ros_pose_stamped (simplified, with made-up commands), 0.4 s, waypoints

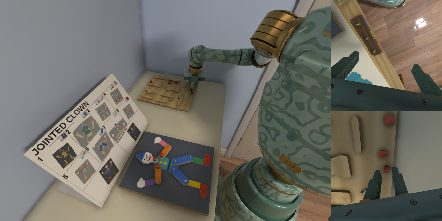R 56 -553 43, 0 0 -100, -81 59 0, 23. L 412 119 178, 0 0 -100, 0 100 0, 110. Base. Camera 596 7 603, -39 -61 -69, -85 53 1
right_pose: {position: {x: 0.0560, y: -0.5531, z: 0.0430}, orientation: {x: -0.452, y: 0.892, z: -0.001, w: 0.000}}
right_gripper: {position: 0.0226}
left_pose: {position: {x: 0.4116, y: 0.1193, z: 0.1776}, orientation: {x: 0.000, y: -1.000, z: 0.000, w: 0.000}}
left_gripper: {position: 0.1100}
base: {forward: 0.0000, left: 0.0000, turn_left: 0.000}

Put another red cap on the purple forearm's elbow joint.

right_pose: {position: {x: 0.0558, y: -0.5529, z: 0.0268}, orientation: {x: -0.452, y: 0.892, z: -0.001, w: 0.000}}
left_pose: {position: {x: 0.4118, y: 0.1192, z: 0.1776}, orientation: {x: 0.000, y: -1.000, z: 0.000, w: 0.000}}
base: {forward: 0.0000, left: 0.0001, turn_left: 0.000}
